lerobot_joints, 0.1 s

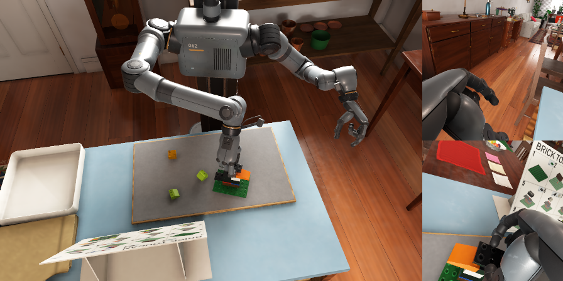R joints 95 25 -77 80 -118 82 -83, 558 132 126, 1 14 -99, 96 -29 -3, 14, tips 17 24 108, 26 66 109, 6 44 67, -13 42 59. L joints -26 36 41 137 42 -72 71, 421 519 163, 59 -33 -74, -49 -87 -1, 26, tips 17 -17 123, 26 -76 125, 6 -44 75, -13 -40 67. Torso joints 564. Base. Camera 1116 147 1029, -59 -10 -80, -12 99 -3
{"right_j1.pos": 95.4, "right_j2.pos": 24.5, "right_j3.pos": -77.0, "right_j4.pos": 80.2, "right_j5.pos": -118.0, "right_j6.pos": 82.4, "right_j7.pos": -82.9, "right_grip.pos": 15, "right_thumb_x.pos": 17.1, "right_thumb_y.pos": 24.5, "right_thumb_z.pos": 107.7, "right_index_x.pos": 25.7, "right_index_y.pos": 66.3, "right_index_z.pos": 108.7, "right_middle_x.pos": 5.6, "right_middle_y.pos": 44.1, "right_middle_z.pos": 67.3, "right_ring_x.pos": -13.4, "right_ring_y.pos": 41.8, "right_ring_z.pos": 59.3, "left_j1.pos": -25.6, "left_j2.pos": 36.0, "left_j3.pos": 41.4, "left_j4.pos": 136.9, "left_j5.pos": 42.4, "left_j6.pos": -72.0, "left_j7.pos": 71.0, "left_grip.pos": 27, "left_thumb_x.pos": 16.6, "left_thumb_y.pos": -17.0, "left_thumb_z.pos": 123.4, "left_index_x.pos": 26.2, "left_index_y.pos": -76.0, "left_index_z.pos": 124.9, "left_middle_x.pos": 5.6, "left_middle_y.pos": -43.7, "left_middle_z.pos": 74.9, "left_ring_x.pos": -13.1, "left_ring_y.pos": -40.2, "left_ring_z.pos": 66.6, "t1.pos": 564.1, "forward.pos": 0.0, "left.pos": 0.0, "turn_left.pos": 0.0}

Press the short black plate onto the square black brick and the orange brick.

{"right_j1.pos": 94.7, "right_j2.pos": 24.7, "right_j3.pos": -76.7, "right_j4.pos": 79.8, "right_j5.pos": -117.5, "right_j6.pos": 81.7, "right_j7.pos": -83.5, "right_grip.pos": 12, "right_thumb_x.pos": 17.8, "right_thumb_y.pos": 25.7, "right_thumb_z.pos": 106.9, "right_index_x.pos": 25.8, "right_index_y.pos": 62.9, "right_index_z.pos": 108.0, "right_middle_x.pos": 5.6, "right_middle_y.pos": 44.1, "right_middle_z.pos": 67.0, "right_ring_x.pos": -13.4, "right_ring_y.pos": 41.6, "right_ring_z.pos": 58.9, "left_j1.pos": -25.6, "left_j2.pos": 36.1, "left_j3.pos": 41.3, "left_j4.pos": 136.9, "left_j5.pos": 42.3, "left_j6.pos": -72.1, "left_j7.pos": 71.0, "left_grip.pos": 27, "left_thumb_x.pos": 16.6, "left_thumb_y.pos": -17.1, "left_thumb_z.pos": 123.4, "left_index_x.pos": 26.3, "left_index_y.pos": -75.8, "left_index_z.pos": 124.9, "left_middle_x.pos": 5.6, "left_middle_y.pos": -43.5, "left_middle_z.pos": 74.3, "left_ring_x.pos": -13.2, "left_ring_y.pos": -40.2, "left_ring_z.pos": 66.7, "t1.pos": 564.0, "forward.pos": 0.0, "left.pos": 0.0, "turn_left.pos": 0.0}
